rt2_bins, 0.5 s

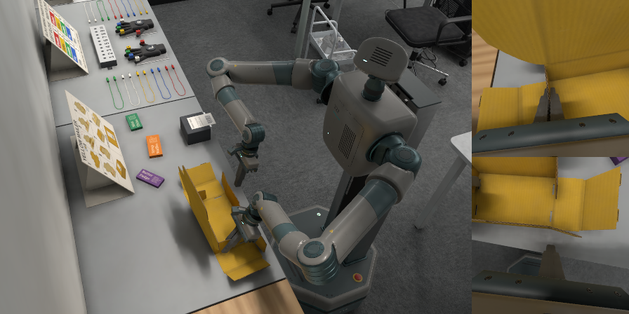R 456 -139 37, 23 8 -97, 3 -100 -7, 0. L 609 115 19, 55 2 -84, 4 -100 0, 3. Base. Camera 916 844 1427, -27 -60 -75, -93 37 4

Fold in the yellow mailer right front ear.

0 128 122 125 132 130 129 255 128 128 128 128 128 128 247 128 128 128
